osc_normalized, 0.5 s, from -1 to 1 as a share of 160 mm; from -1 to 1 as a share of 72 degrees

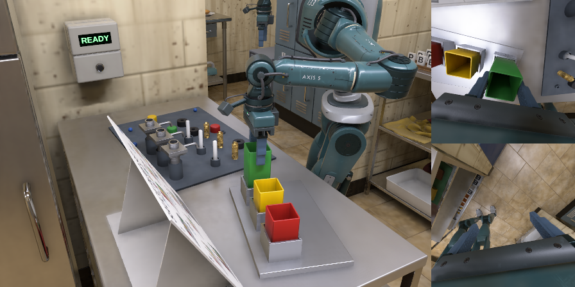R 332 -380 1088, 0 0 -100, 0 -100 0, 110. L 214 590 1024, 0 0 -100, 39 -92 0, 56. Base. Camera 102 1427 1475, 22 -87 -45, -97 -24 -2

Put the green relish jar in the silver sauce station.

[0.000, 0.000, 0.000, 0.000, 0.000, 0.000, -1.00, -0.002, 0.001, -0.079, 0.000, 0.000, 0.000, 0.08, 0.000, 0.000, 0.000]
